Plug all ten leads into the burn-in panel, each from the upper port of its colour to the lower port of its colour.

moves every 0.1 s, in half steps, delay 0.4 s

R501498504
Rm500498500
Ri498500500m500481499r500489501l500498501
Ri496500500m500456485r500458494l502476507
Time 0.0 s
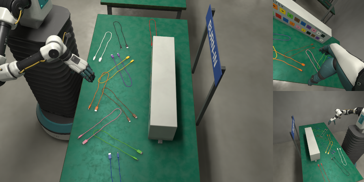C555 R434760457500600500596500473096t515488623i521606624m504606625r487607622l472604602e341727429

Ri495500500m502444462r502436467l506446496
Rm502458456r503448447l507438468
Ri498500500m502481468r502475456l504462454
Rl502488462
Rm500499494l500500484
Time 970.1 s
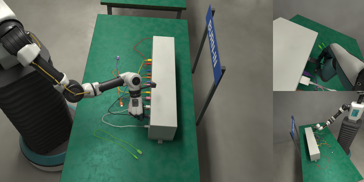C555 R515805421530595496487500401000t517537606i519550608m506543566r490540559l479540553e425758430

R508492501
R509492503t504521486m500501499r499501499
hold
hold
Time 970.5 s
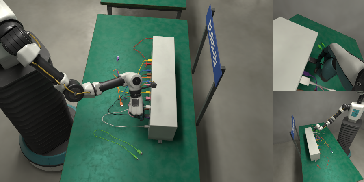C555 R515805421529596496486500401000t517538606i519551608m506544564r490541557l478541552e426758431

R509494503
R509492503500498502500
R511490504501498504500
R511490506502502502500
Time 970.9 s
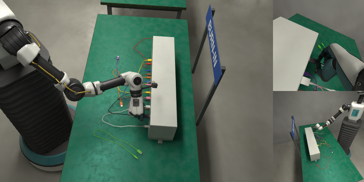C555 R515804421527596496486500401000t516538606i519551608m506545562r490542556l478542551e427757431

R511494506507506495500
R509496505505504493500
R509496503497498492500
R509494503489492496500
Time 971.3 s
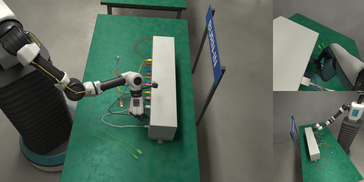C555 R516804421526597497487500401000t516538606i519551608m506545562r490542556l478542551e427756432

R509492503488490502500
R509492503495494505500
R509490505503500506500
R511490504506504501500
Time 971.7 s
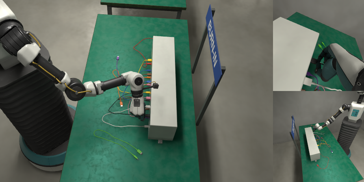C555 R517804421528596499484503401000t516538606i519551608m506545562r490542556l478542551e427756432

R511492504504502497500
R511492504501500494500
hold
hold
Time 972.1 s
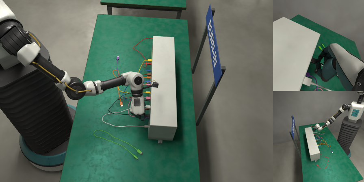C555 R517804421526597495488498401000t516538607i519551608m506545562r490542556l478542551e428756433

R513492504500502500500
R515490506
R515492506500498498500
R517492504499494494500
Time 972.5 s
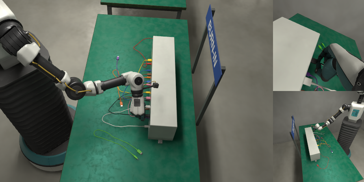C555 R517804421527596497486500401000t516538607i519551608m506545562r490542556l478542551e428756433

hold
R517492504500500498500
hold
hold
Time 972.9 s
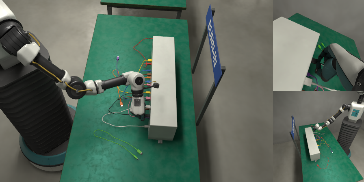C555 R517804421526597496486500401000t516538607i519551608m506545562r490542556l478542551e428756434

R511492504
R507494503
R502496502
R498496500
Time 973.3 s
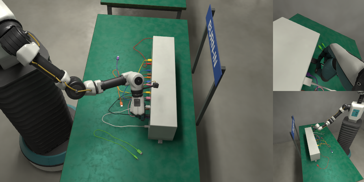C555 R517804421527596496486500401000t516538607i519551608m506545562r490542556l478542551e428756434

R496496501
R494498501
hold
hold
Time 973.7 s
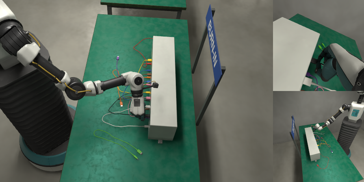C555 R517804421527596496487500401000t516538607i519551608m506545562r490542556l478542551e428756432

hold
hold
Rr500501500
Rt503514492i503488490m500499503r500500502l501499501
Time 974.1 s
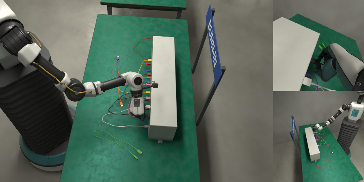C555 R516805421528596496487500401000t517538607i519551608m506545562r490542556l478542551e427757431

Rt502500497i500504497m500498507r500498506l501497503
Rt501491499i498515499m500499510r500498505l501498507
Rt500488500i498517500m500500506r500498507
Rt499488502m500500502l500500504
Rt499495501i499505501m500500502r500500504
Rm500500503l500500501
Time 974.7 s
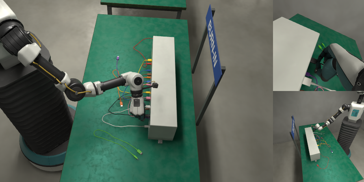C555 R516805421527596496487500401000t517537606i519551607m507544565r490542558l479540552e427757431

R498494500t500501499i500499500
R492486501499498496500t500501500
R484478502499496494500
R478480501498494488500
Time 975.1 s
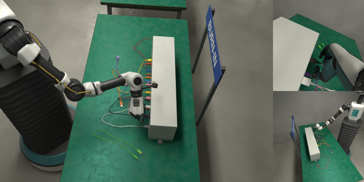C555 R516805421527596496487500401015t517525607i517568607m507543571r490540565l478539559e427757431

R478484501499490482500
R482490501499490482500
R486492502500492486500
hold
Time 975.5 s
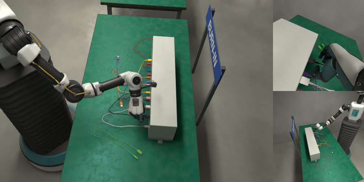C555 R515803421529596496488500401014t517526606i517567608m507543574r490540566l478539559e425758428

hold
hold
hold
hold
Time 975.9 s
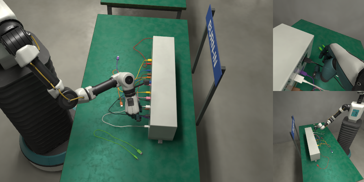C555 R512801421539592498494500400014t517527607i517567608m507543574r490540566l478539559e418759420

R487486510498490500500i500501500
R473476522498480502500t500499500
R461472534500470502500
R456474541501464504500i500501500
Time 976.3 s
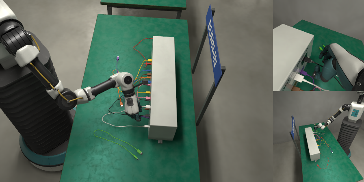C555 R512801422541591498495501400014t517527607i517567608m507543574r490540566l478539559e418760420

R452484546499460504500
R454492545499458504500
R454504545501458504500
R454510545501460504500
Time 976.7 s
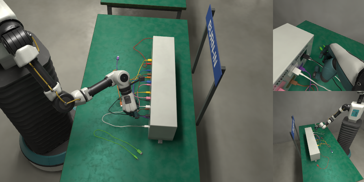C555 R508798426540592503507500400015t517526607i517568608m507543574r490540566l478539559e414759414

R452518547498460502500
R452526547498460502500
R454538547499460504500
R456546545499460504500
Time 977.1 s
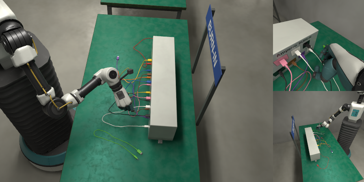C555 R498796435535593513535500406015t517526607i517569608m507543574r490540566l478539559e406759406

R463544538498468502500
R474536528500476500500
R486520516
R495506507500496500500
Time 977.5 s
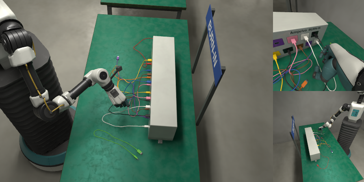C555 R488802444528594521559500420015t517526607i517569608m507543574r490540566l478539559e396762405

hold
R500498502
hold
hold
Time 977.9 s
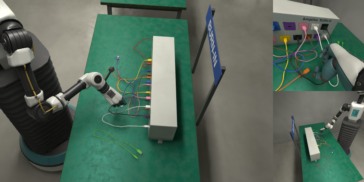C555 R482810450524594525573500432015t517526607i517569608m507543574r490540566l478539559e388765407

hold
R501498504
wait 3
B502503503
B508513511
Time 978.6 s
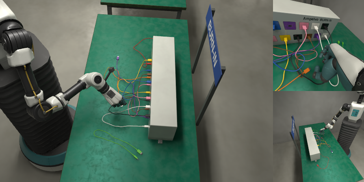C555 R483810450523594525573500431015t517526607i517569608m507543574r490540566l478539559e388765407

B516526523
R500496512 B523538534
B528546541
B529549543
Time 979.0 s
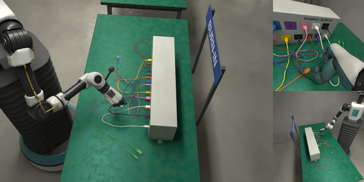C555 R483810452523594525573500432015t517526607i517569608m507543574r490540566l478539559e388766408

B528547542
B524540536
B517529526
B509516515
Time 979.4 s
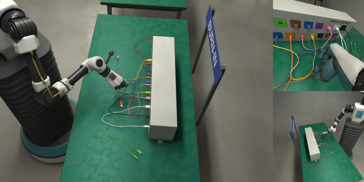C555 R481810487521594527580500440015t517526607i517569608m507543574r490540566l478539559e391766430

hold
hold
hold
hold
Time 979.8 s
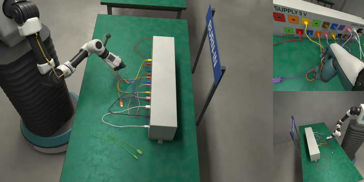C555 R477810519518594528585499448015t517526607i517569608m507543574r490540566l478539559e394765454

hold
hold
hold
hold
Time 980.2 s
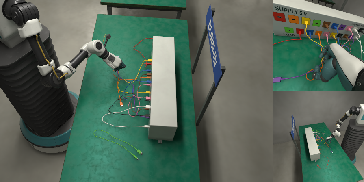C555 R477810517518594529585500448015t517526607i517569608m507543574r490540566l478539559e394765456

hold
R497506514500492500500
R496514532498484500500
R495522550498476502500
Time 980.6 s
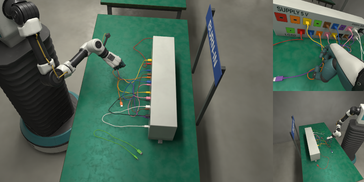C555 R477810518518594529585500448015t517526607i517569608m507543574r490540566l478539559e393766456

R494528558498470502500
R494530562498466500500
R496532562498466500500
R496532560496468502500
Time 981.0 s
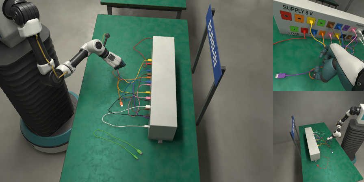C555 R476812522515594530589500454015t517526607i517569608m507543574r490540566l478539559e392767458

R494528558498470502500
R495522548498474500500
R496516534498482500500
R497506516500490500500
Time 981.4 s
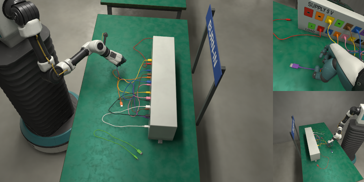C555 R475819534508595530597500476015t517526607i517569608m507543574r490540566l478539559e389771467

R498500506
hold
hold
R499512520
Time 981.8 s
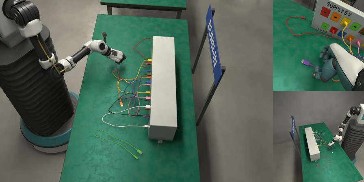C555 R475823542503596529600500491015t517526607i517569608m507543574r490540566l478539559e389774475

R497526540
R495534544
R496532532
R497530516498502500500
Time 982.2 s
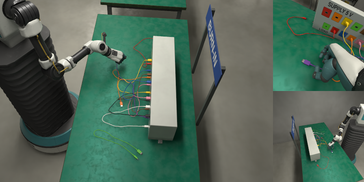C555 R474824543502595530600500493015t517526607i517569608m507543574r490540566l478539559e389774475

R498526506
R498514500
hold
R498508500500500500500
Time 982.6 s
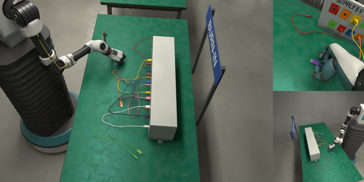C555 R474831550502595530600500493015t517526607i517569608m507543574r490540566l478539559e387775484

Rt500499501
hold
Rt500504501i500496501
hold
Ri500496501
Ri501495500
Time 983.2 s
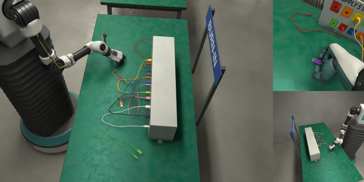C555 R474833550503595530600500492015t517526606i517568607m507543574r490540566l478539559e387776486

Rt500503500
Rt499498500i500495500
Ri500496501
Ri500496501
Ri500496501
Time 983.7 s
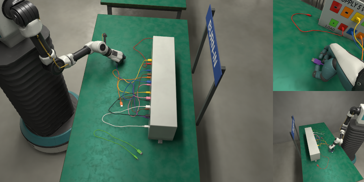C555 R474833550503595530600500492011t518528606i518564608m507543574r490540566l478539559e387776486

Ri500496501
Ri501496501
Ri501495501
Ri500500501
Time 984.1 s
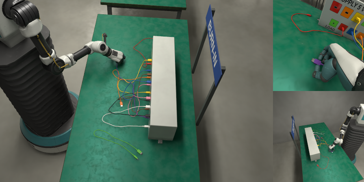C555 R474833550503595530600499492009t518527605i518559607m507543574r490540566l478539559e387776486

Rt500507498i500495496m500500499r500500499l501500499
Rt501515495i502488492m500500497r500500497l501500497
R496506498t502520492i504483488
R498500498m500500497r500500497
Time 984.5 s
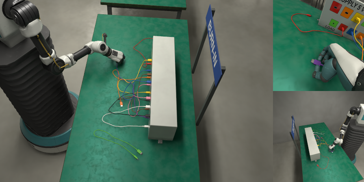C555 R475833550503595530600499492008t518527606i519555608m507543574r490540566l478539559e387776486

R500486498i504480486m500500497r500500497l501500498
R503466492498504500500t501517490m500500497l501501498
R507444482500510500500t500515490i504481486m500500497r500500497l500500498
R512436465500520500500t500510493i503485490m500500497r500500497l500500498
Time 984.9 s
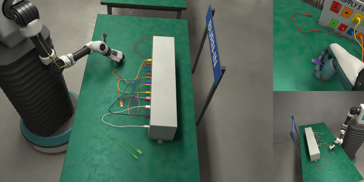C555 R474833551503595530600499492005t518531606i519557608m507544572r490540564l479539557e387776486

R520440443500530500500t499505496i502489493m500500497l500500498
R526446430498538500500t499505495i502488492m500500497r500501497l500501498
R529454424498540500500t499508494i503486491m500500497l500501498
R529460426500540500500t499510493i503484489
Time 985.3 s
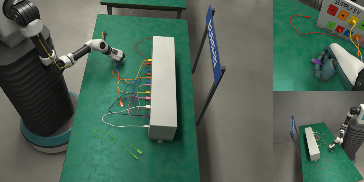C555 R475827549503596529599500489004t519531607i519558609m507544568r490540561l479540555e388775484

R529464426500540500500t500512492i504483488m500501498r500501499l500501499
R529468426498540500500t499510493i503484489
R529472428498540500500t499505495i502488492m500501499r500501499l500501499
R529476428498540500500t499504496i502489493r499501499
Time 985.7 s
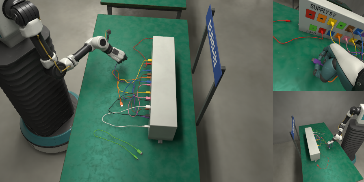C555 R480816535510596528594500466004t519531607i518558609m507544565r490541557l479541552e392773475

R529476426498540500500
R529478426498540500500r499501500
R529480426500540500500r500501500
R529482428500540502500
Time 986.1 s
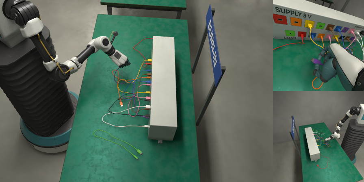C555 R486810520517595524581500441005t519532607i520558609m507545563r490542556l478542551e400768466

R529482428498540502500
R529486428498540500500
R529488428498540500500
R531492426498540500500
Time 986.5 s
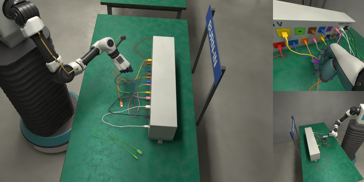C555 R493807504523595518561500421005t519532607i520558609m507545562r490542556l478542550e408761459

R531496426500540500500
R529502428500540500500
R528506430498540500500
R526508438498536500500
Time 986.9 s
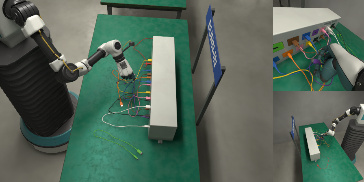C555 R498804491527596512540500408005t519532607i520558609m507545562r490543556l478542550e416753454

R519506451500528500500
R512502469500518500500
hold
R498496498
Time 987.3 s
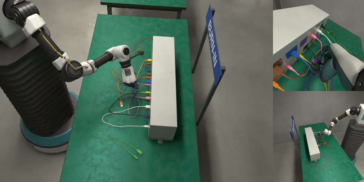C555 R506805473529596503509500400005t519532607i520558609m507545562r490543556l478542550e421748454

hold
hold
hold
hold
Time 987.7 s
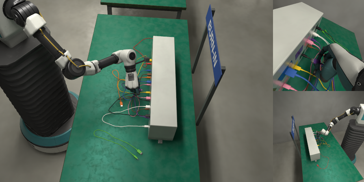C555 R509807466529596499495500400005t519532607i520558609m507545562r490543556l478542550e424748457

R510496501498502494500
R522494501499504488500
R530492502497506486500
R532492500497506486500
R530492502497504486500
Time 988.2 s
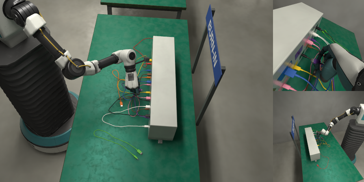C555 R509806466529596499495500400005t519532607i520558609m507545562r490543556l478542550e424748456

R528492500499504486500
R520494501499502490500
R512496501498502494500
hold
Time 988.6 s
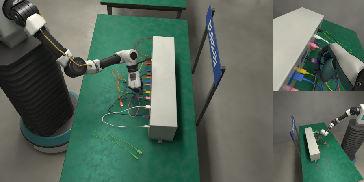C555 R514806465536593497492499400005t519532607i520558609m507545562r490543556l478542550e425750462

hold
hold
hold
hold
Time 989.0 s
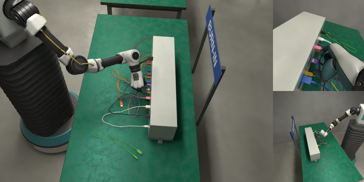C555 R520805465543590495489499401005t519532607i520558609m507545562r490543556l478542550e426751466

R498494500
hold
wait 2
R498496500498502500500
R500496500496502500500
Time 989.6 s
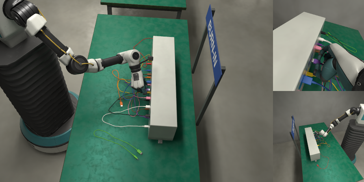C555 R520805465543590494489499401005t519532607i520558609m507545562r490543556l478542550e426751466

R500496502
R500496502500500500500
R500496502498500500500
R500496500494500502500
R500496502496500502500
